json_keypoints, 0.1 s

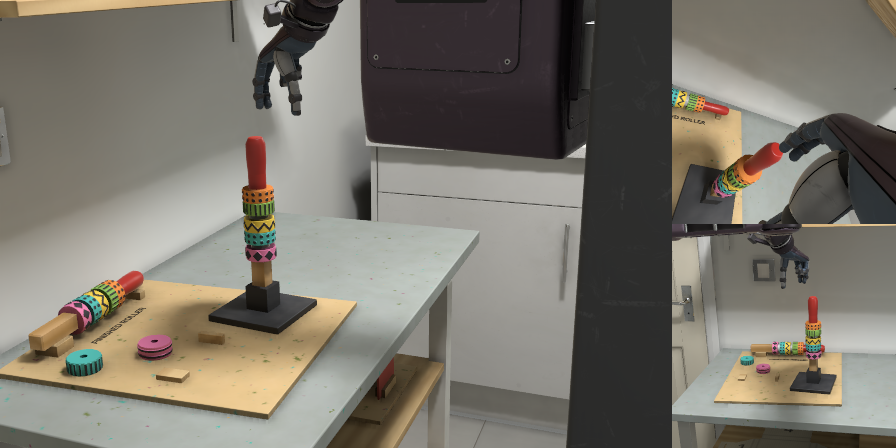R 498 -372 362, 1 0 -100, 93 -38 1, 70, tips 12 -2 104, 20 80 105, 5 81 105, -9 34 56, -18 33 50. Base. Camera -188 607 541, 50 -82 -29, -86 -51 -2
{"arm": {"points": [497.7, -372.4, 481.8, 456.5, -355.5, 361.6, 540.1, -389.4, 362.0], "thumb": [12.5, -2.2, 104.5], "index": [20.0, 80.4, 105.4], "middle": [5.4, 80.8, 105.5], "ring": [-8.5, 33.9, 55.5], "little": [-18.4, 33.2, 49.8]}, "base": [0.0, 0.0, 0.000]}

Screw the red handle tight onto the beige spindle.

{"arm": {"points": [498.5, -372.9, 481.4, 457.0, -355.9, 361.2, 540.8, -389.8, 361.5], "thumb": [12.7, -2.5, 104.1], "index": [19.9, 80.2, 105.1], "middle": [5.4, 81.0, 105.5], "ring": [-8.6, 34.1, 54.8], "little": [-18.1, 33.3, 49.6]}}
